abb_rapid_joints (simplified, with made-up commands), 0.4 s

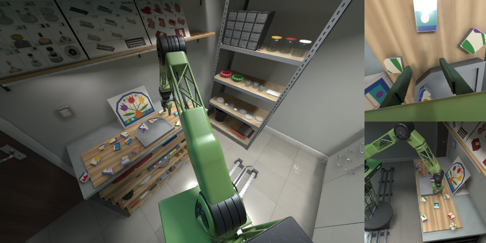R joints 1 53 95 1 31 65, 919 -7 959, 0 0 -100, -92 -40 0, 66. Torso joints 816. Base. Camera 16 167 1740, 67 -24 -70, -34 -94 0
MoveAbsJ [0.5,53.4,95.4,0.5,31.2,65.4], v10, fine, tool0;
g_MoveTo 66.4;
Set_torso [815.7];
Set_base [0.0,0.0,0.0];

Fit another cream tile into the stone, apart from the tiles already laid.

MoveAbsJ [6.5,55.5,92.2,-0.1,32.4,68.0], v300, fine, tool0;
